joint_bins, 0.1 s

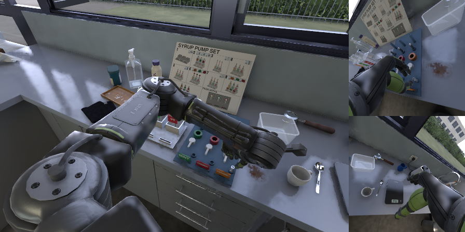R joints 97 23 -61 80 -120 100 -133, 585 -108 372, 0 0 -100, 100 0 0, 96, tips 15 -12 123, 21 106 124, 4 106 125, -13 107 122, -28 104 102. L joints 80 35 -95 113 49 -107 126, 464 178 80, 0 1 -100, -64 -77 0, 20, tips 15 -30 124, 24 -64 125, 6 -64 125, -10 -40 66, -21 -39 59. Torso joints 452. Base. Head 48 41. Camera 81 63 579, 50 56 -66, 74 -67 0

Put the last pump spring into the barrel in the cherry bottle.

128 128 128 128 128 128 128 255 128 128 128 128 128 128 128 128 128 128 128 128 128 128 128 126 128 127 127 125 130 128 53 128 128 128 128 128 128 128 128 128 128 128 128 128 128 128 128 128 128 128 128 128
